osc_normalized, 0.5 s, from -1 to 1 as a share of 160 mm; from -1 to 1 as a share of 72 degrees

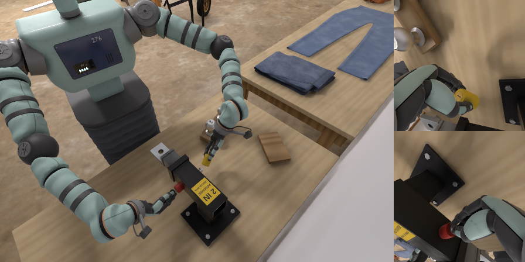R 561 6 129, -14 99 0, -8 -1 -100, 0, tips 13 36 102, 18 44 104, 3 45 104. L 506 188 105, 35 -76 -54, 65 -21 73, 21, tips 12 -21 104, 17 -54 105, 4 -55 105. Base. Camera 844 -60 765, -55 33 -77, 56 83 -4

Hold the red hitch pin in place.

[0.000, 0.000, 0.000, 0.000, 0.000, 0.000, 0.90, -0.004, -0.042, 0.018, 0.000, 0.030, 0.013, 0.000, 0.016, 0.008, 0.149, -0.019, 0.138, -0.352, -0.112, -0.192, 0.85, 0.000, 0.000, 0.000, 0.000, 0.000, 0.000, 0.000, 0.000, 0.000, 0.000, 0.000, 0.000]
